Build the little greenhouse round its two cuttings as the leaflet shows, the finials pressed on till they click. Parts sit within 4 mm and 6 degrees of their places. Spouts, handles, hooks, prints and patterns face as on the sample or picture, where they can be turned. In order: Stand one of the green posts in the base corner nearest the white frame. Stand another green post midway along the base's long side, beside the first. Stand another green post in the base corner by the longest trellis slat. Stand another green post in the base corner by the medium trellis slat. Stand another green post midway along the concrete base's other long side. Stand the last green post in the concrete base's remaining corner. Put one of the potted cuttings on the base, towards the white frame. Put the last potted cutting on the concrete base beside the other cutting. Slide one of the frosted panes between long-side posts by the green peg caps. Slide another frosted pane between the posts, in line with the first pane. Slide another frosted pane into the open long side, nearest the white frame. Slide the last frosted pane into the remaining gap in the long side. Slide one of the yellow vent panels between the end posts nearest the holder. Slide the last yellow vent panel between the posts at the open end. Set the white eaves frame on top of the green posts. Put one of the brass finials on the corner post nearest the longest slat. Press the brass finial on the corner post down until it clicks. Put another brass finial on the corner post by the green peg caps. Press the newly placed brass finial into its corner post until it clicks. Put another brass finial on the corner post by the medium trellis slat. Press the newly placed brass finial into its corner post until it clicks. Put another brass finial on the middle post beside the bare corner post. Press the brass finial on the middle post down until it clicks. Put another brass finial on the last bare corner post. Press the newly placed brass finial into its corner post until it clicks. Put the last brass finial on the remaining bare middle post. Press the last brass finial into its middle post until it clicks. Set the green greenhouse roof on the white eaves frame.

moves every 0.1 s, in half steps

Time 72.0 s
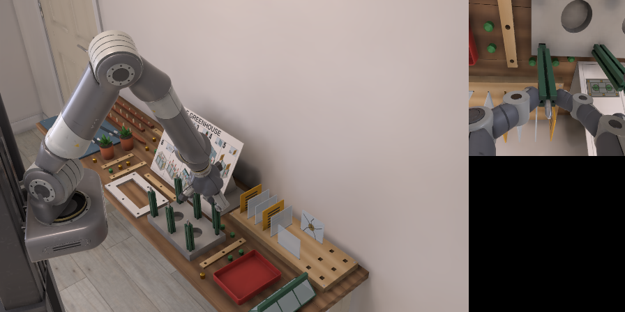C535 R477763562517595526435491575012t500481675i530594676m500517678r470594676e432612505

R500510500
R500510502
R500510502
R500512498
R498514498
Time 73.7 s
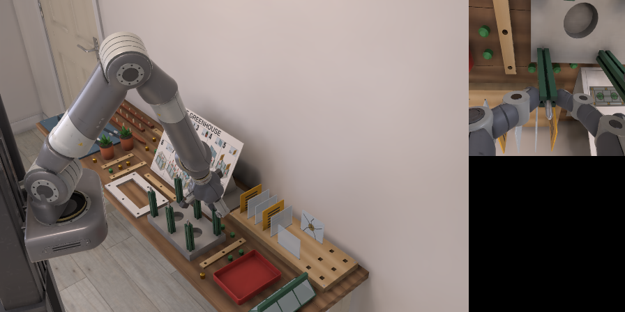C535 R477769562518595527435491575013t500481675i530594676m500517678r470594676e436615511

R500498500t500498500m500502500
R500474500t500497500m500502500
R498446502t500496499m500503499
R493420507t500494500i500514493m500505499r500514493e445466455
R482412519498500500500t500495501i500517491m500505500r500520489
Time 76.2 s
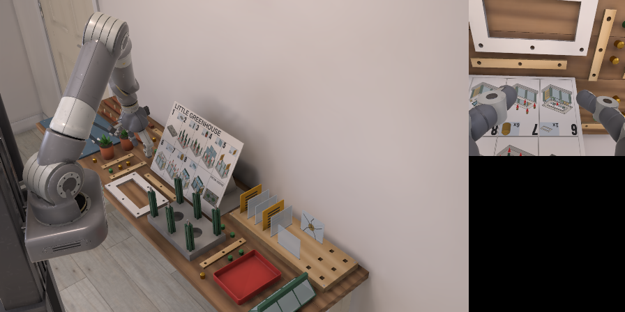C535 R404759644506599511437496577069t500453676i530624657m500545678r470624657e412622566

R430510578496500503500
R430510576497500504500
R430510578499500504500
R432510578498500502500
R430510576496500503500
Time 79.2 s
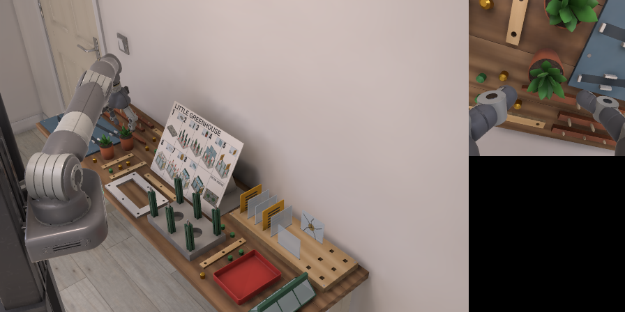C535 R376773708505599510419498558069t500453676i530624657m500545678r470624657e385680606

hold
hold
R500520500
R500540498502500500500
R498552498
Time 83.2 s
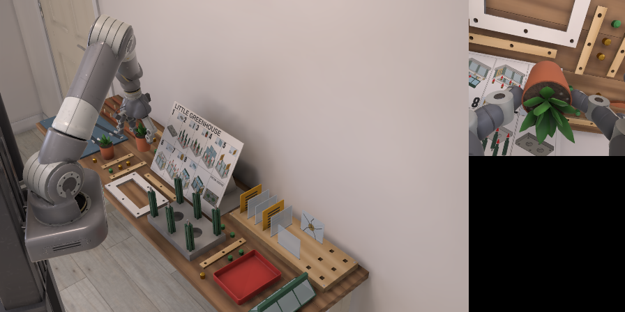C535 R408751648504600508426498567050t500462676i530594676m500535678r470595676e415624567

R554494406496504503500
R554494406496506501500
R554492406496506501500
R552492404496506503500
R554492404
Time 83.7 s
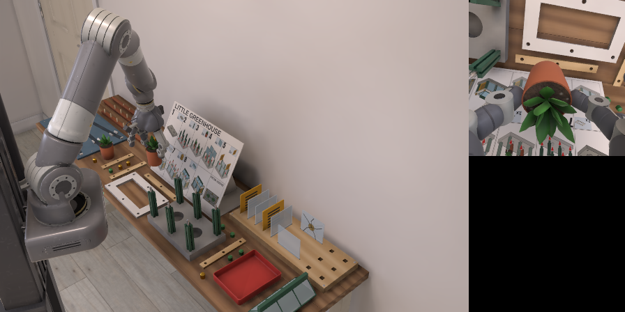C535 R423750622503600506429498570050t500462676i530594676m500535678r470595676e418613548

R556492406496504501500
R552492406496506503500
R552494406498506502500
R554494406498506500500
R547502413496504501500
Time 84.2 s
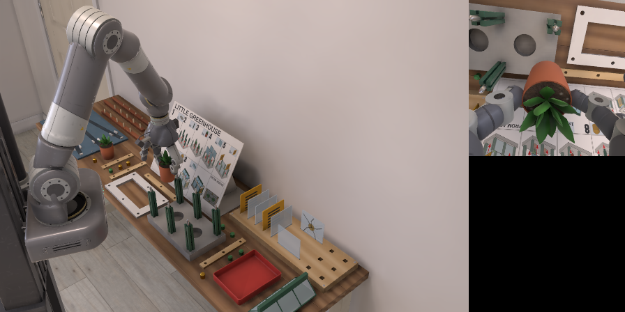C535 R437748596502600505433498574050t500462676i530594676m500535678r470595676e416606530

R539518430496504503500
R526546454
R511578480
R502598498
R498604502
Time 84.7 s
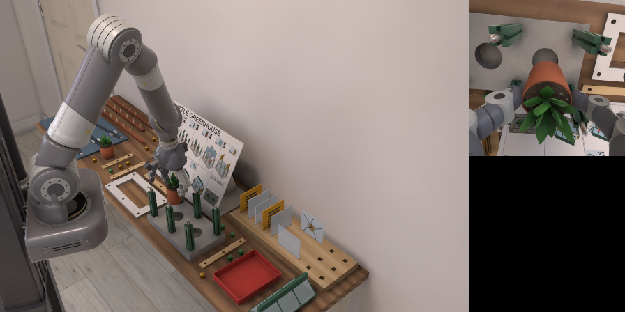C535 R442767587500600503434498575050t500462676i530594676m500535678r470595676e426612533

R498590502
R498564500
R500536500
R500514502
hold
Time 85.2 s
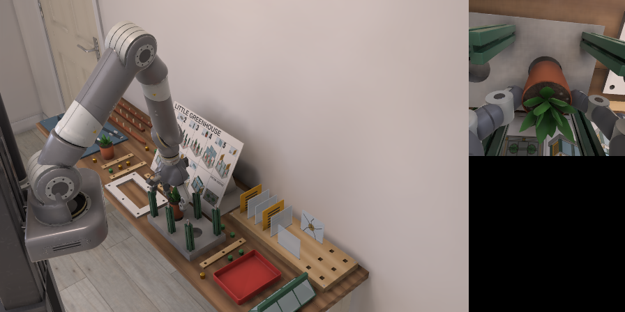C535 R442780587501600503434498575050t500462676i530594676m500535678r470595676e432621545

hold
hold
R500500498
R499504496
R500506498
R500508500
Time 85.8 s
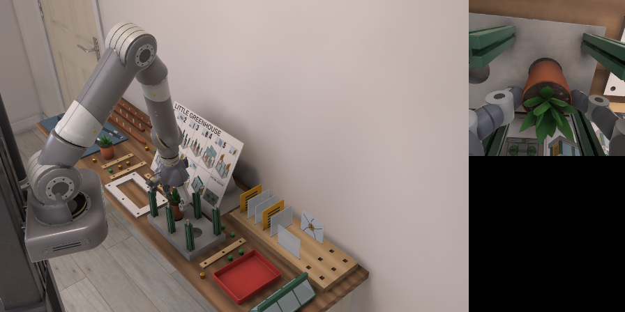C535 R442781587501600503434498575050t500462676i530594676m500535678r470595676e432621545

R500510500
R500512498
R500510498
R500510500
R500510500
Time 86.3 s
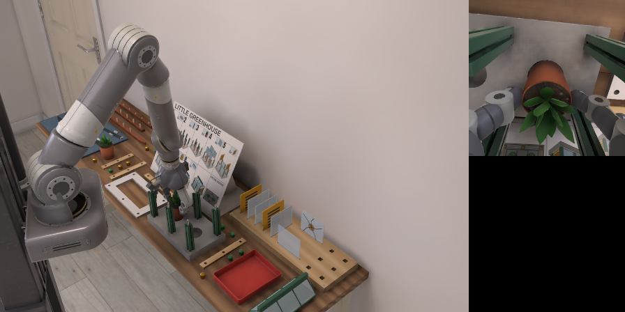C535 R442784587501600503434498575050t500462676i530594676m500535678r470595676e433623548

R500510500
R500510500
R500510500
R500510500
R500512502
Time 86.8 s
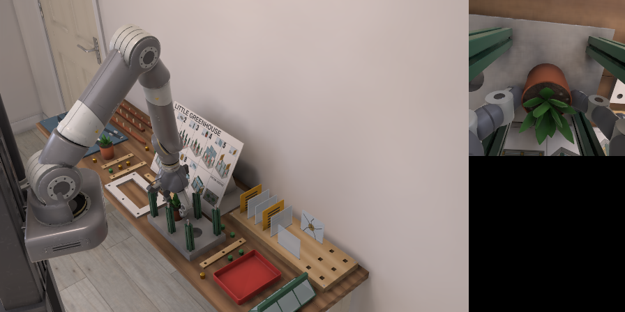C535 R442786587501600503433498575050t500462676i530594676m500535677r470595676e434625550

R502510502
R500498502
hold
hold
hold
hold
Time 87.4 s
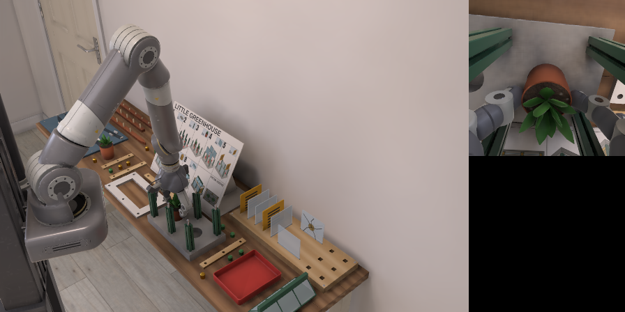C535 R442786587501600503434498575050t500462675i530594676m500535677r470595676e433625550

hold
R502502502t500509499m500488498
Rt500503500m500496500
Rt500499500m500501500
R502496502t500498500m500502500
R500472502t500497500m500503500
R500444500t500495500i500502499m500504500r500502499
R498416500t500493500i500515492m500507500r500516492
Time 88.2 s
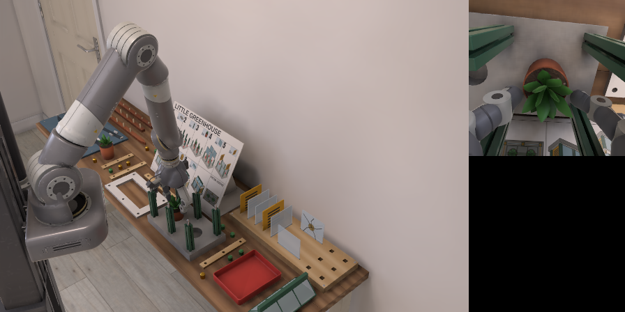C535 R442780587501600504434498575056t500459676i530595676m500538678r470595676e432621545

R495400505t500495500i500520489r500522487
R487402522500498500500i500520488r500520487
R476412544500494500500t500497500i500517488m500503500r500512491
R463438568500492500500t500498500i500511491r500509493
R455466587500490500500i500507494
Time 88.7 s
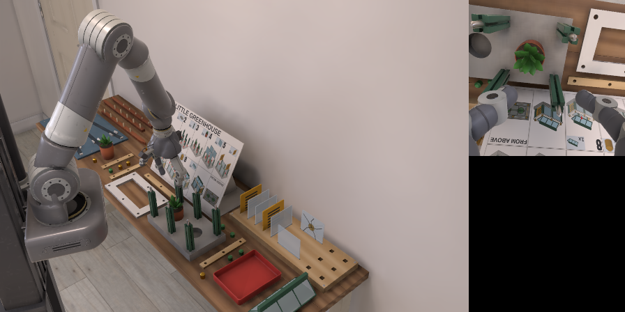C535 R437756596502600504431498572068t500453676i530621660m500545678r470618663e421609534

R450490596500490500500i500504497r500505496
R448506596502490500500r500504496
R448512594504488499500
R448512594504488497500r500504496
R448514596502490498500
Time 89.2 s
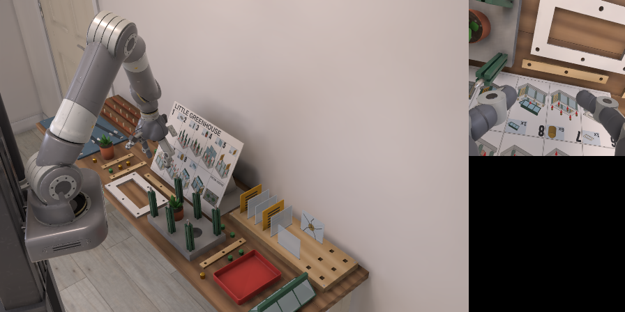C535 R423757623503600506424498565069t500453676i530625657m500545678r470620661e421616551

R448514596502490500500
R450514594504488499500
R450512594504488497500
R448512594504490497500
R448512594504490499500r500505496
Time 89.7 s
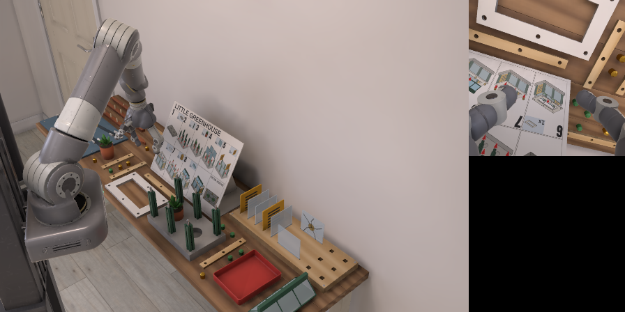C535 R410760647503600507418499557069t500453676i530625657m500545678r470621660e418628570

R450514594504490499500
R452512593504488499500
R450512594504488499500r500501499
R448512596504490497500
R450514594504490497500
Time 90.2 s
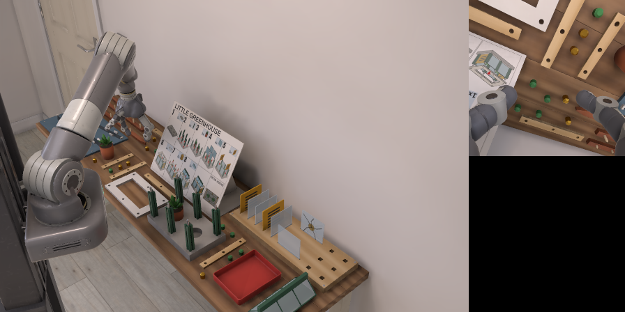C535 R395764676503600509412499548069t500453676i530625657m500545678r470625656e410644587

R450514594504488499500
R450512594504488499500
R452512591504490499500
R456512581504490499500
R463510572504492499500
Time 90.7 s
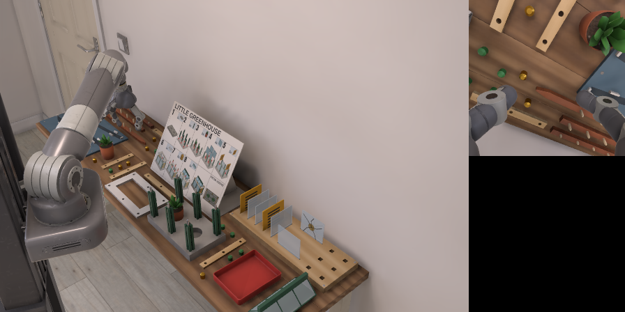C535 R383768699503599510408499539069t500453676i530625657m500545678r470625656e395666602

R471512556504494499500
R482524535504496497500
R493524519
hold
R500500502
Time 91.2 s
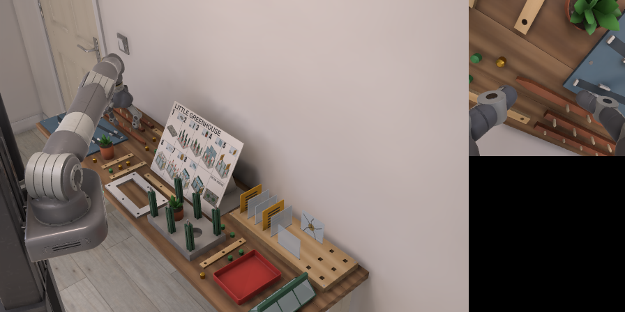C535 R377773710503599512407499536069t500453676i530625657m500545678r470625656e386681606

hold
R500500500
R496494497500502502500
R486482488498506502500
R472478473494512503500
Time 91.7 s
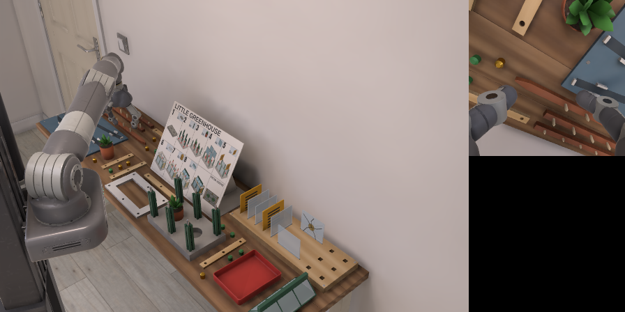C535 R376771709503599512407498538069t500453676i530625657m500545678r470625656e387678606

R451490454491520505500
R440498444489524506500
R438500444489524506500
R449504452491520505500
R468516470495514505500
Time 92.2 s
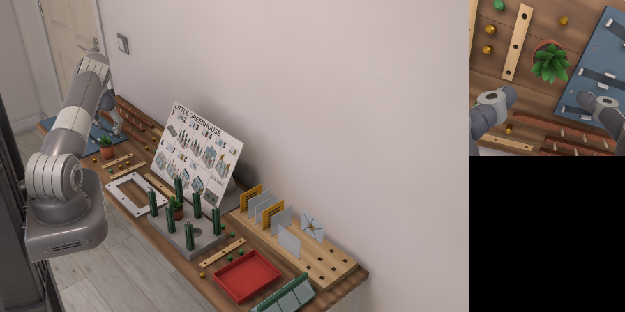C535 R361770695500600503417498556069t500453676i530625657m500545678r470625656e385668603

R486518486e506506503
R495512495498502502500
hold
hold
hold
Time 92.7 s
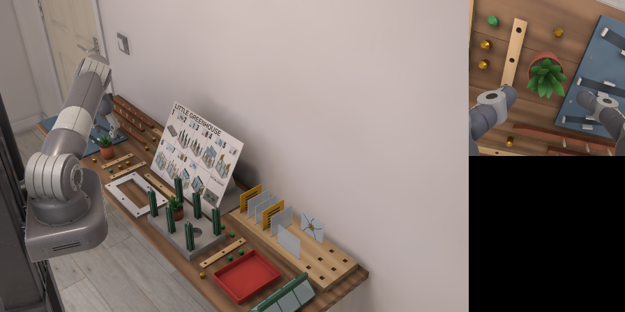C535 R359773694498600502419497558069t500453676i530625657m500545678r470625656e386669604

hold
R497514494
R492532489498498498500
R493550491
R498558498500500500500
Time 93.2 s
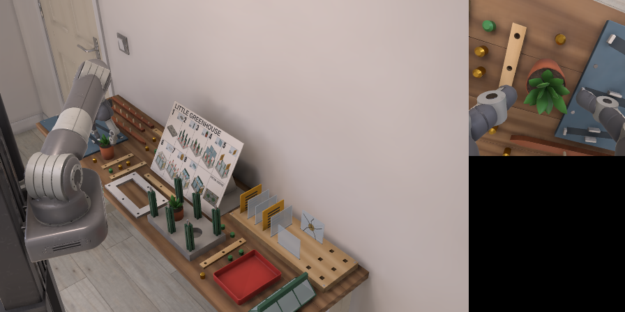C535 R358781692499600500418499558069t500453676i530625657m500545678r470625656e385672604

R500550500
R500534500t500504500m500496500
R500516498t500505500m500495500
R500506498
Rt500505500m500495500
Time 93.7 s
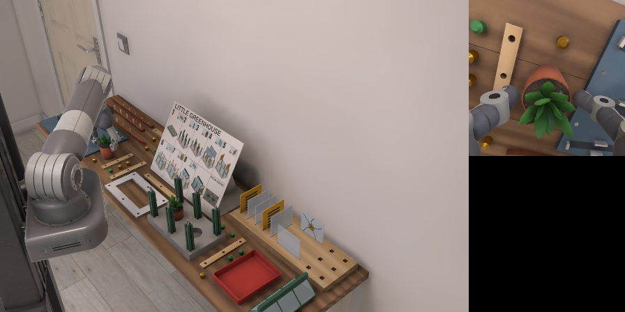C535 R358788692498600501419498558061t500457676i530625657m500541678r470625656e385677605

R500502500t500505500m500495500
Rt500505500
R500502500t500505500m500495500
Rt500499500m500495500
R500502500t500502500r500499501
Rt500507499i500497503m500489498r500495504
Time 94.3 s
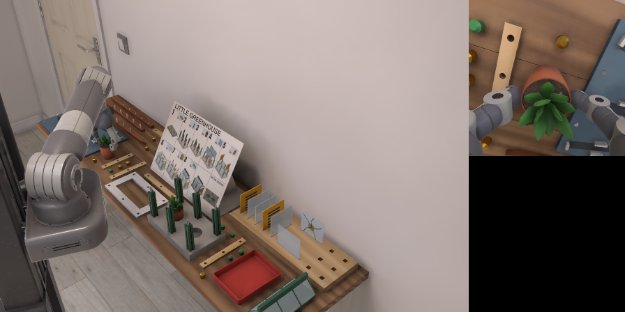C535 R358788692498600501419498558053t500460676i530624657m500536678r470625657e384678606

Rt500512498i500493506m500484496r500493506
Rt500513497i500491507m500484495r500493506
Rt500513497i500492506m500482495r500492506
R502496498t500513497i500492506r500492506
R505474493500502500500i500492505r500492506
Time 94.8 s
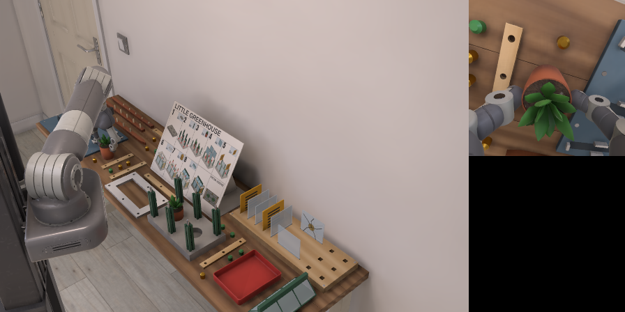C535 R358788692498600501419498558050t500462676i530614665m500535678r470614665e384677606

R514450484500506500500i500492505r500492505
R533446459500518500500i500492505r500492505
R553458432500528500500i500492505r500492505
R566468420500532500500i500492505r500492505
R569474416498534500500
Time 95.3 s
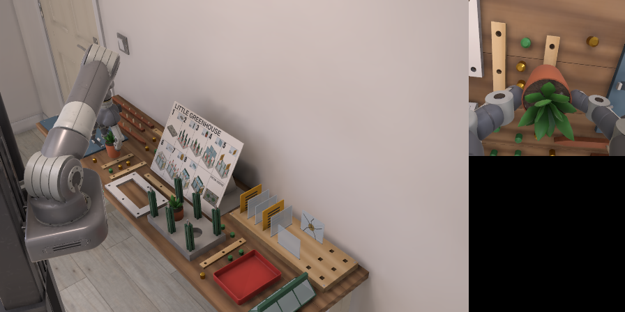C535 R369777679499600502431498572050t500462676i530602673m500535678r470603673e395656598

R567478414498534500500e554426450
R565478416498534500500
R567476416498534500500
R567476416498534500500
R567476416498534500500
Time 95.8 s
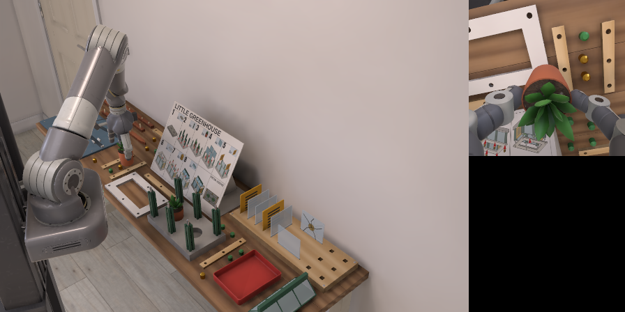C535 R389770653499600502461498592050t500462676i530599675m500535678r470599675e407636583

R567478416498534500500
R568478418498534500500
R568478418498534500500
R567476416498534500500
R567476416498534500500
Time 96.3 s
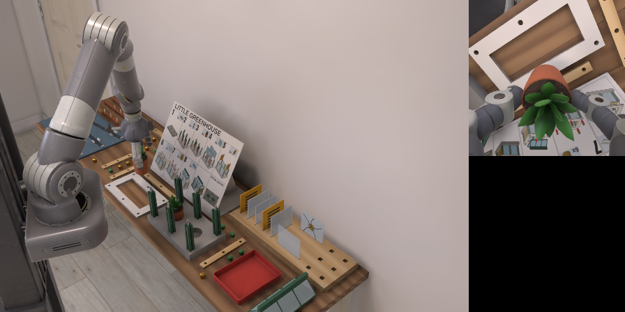C535 R408764630500600502494498600050t500462676i530599675m500535678r470599675e412621565

R567478416498534500500
R567478416498534500500
R566478418498534500500
R566478418498534500500
R568478418498534500500
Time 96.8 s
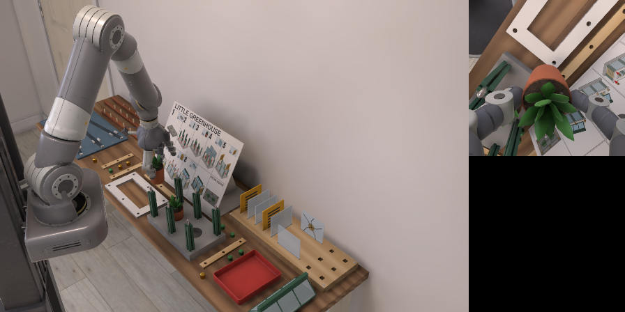C535 R426758607500600502527498596050t500462676i530599675m500535678r470599675e413611548

R567478416498534500500
R567478416500534500500
R567478416500534500500
R568478418498534500500
R566480418498534500500
